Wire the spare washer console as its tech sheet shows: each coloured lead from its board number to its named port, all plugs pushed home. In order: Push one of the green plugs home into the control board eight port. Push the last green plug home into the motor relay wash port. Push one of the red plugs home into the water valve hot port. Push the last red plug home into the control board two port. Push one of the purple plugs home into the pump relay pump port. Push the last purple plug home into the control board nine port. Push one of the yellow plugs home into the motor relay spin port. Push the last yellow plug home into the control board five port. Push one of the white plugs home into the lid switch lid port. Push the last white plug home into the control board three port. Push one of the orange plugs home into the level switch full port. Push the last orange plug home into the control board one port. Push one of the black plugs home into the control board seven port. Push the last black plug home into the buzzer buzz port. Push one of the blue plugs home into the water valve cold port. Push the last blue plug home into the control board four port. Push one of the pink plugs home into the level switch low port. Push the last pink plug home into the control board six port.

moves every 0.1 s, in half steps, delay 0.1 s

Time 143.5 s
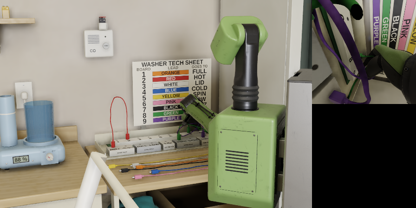C511 R546624737561568542444499583000t514536624i516557626m506544564r490542557e561602632

hold
hold
R506520500
R508526500
R508528500
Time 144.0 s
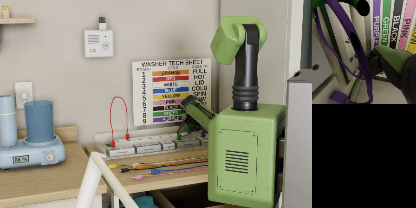C511 R546625737561567542444498583000t513537624i516558626m506545563r490543556e562603632

R508528500496502499500
R505526497
R499524496
R501524496
R506524500
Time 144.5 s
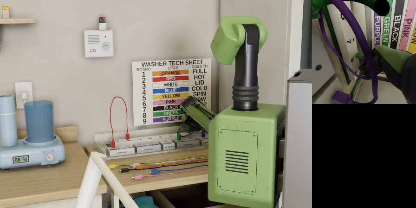C511 R546626737561567542444498583000t511538623i516559626m506545563r490543556e562603632

hold
hold
hold
hold
hold
R508526500
